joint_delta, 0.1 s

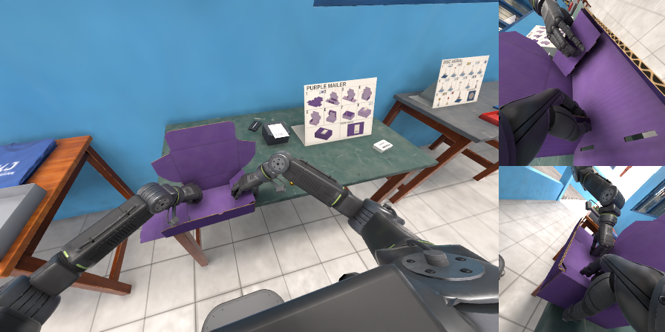R joints 30 38 -40 101 78 -68 -46, 464 -106 823, 2 11 -99, 16 98 12, 67, tips 13 4 106, 17 80 107, 3 86 106, -10 81 102, -23 82 89. L joints 41 39 -61 102 49 -50 -18, 514 89 795, 25 9 -96, -39 92 -2, 0, tips 14 -34 104, 17 -43 104, 3 -42 105, -10 -41 101, -23 -43 91. Torso joints 704. Base. Camera 126 -22 1373, 65 -19 -74, -27 -96 0

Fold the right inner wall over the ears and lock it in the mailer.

R544491460459515474461499t500500500i500502499r500500500l500500500 L497496496487500506494500t504467480i499516492m501509494r500502499l500501500 B500500500
